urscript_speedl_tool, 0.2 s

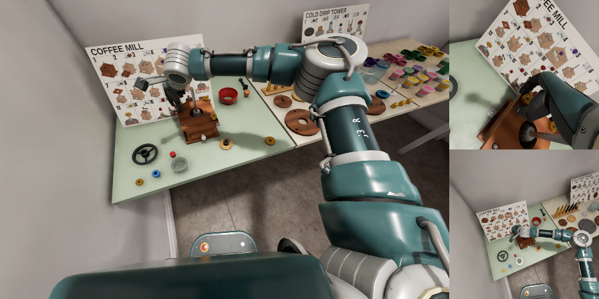R -183 392 454, -1 100 0, -57 0 82, 31, tips 15 25 125, 24 69 125, 7 74 127, -10 40 66, -21 39 59. Base. Camera 514, 0 84 54, 100 0 0

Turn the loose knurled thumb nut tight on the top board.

speedl(in_tool([-0.100, 0.064, -0.001, 0.00, 0.00, 0.00]), a=5)
rq_move(179)
set_thumb([0.000, 0.000, 0.000])
set_index([0.000, 0.000, 0.000])
set_middle([0.000, 0.000, 0.000])
set_ring([0.000, 0.000, 0.000])
set_little([0.000, 0.000, 0.000])
set_base([0.000, 0.001, 0.00])
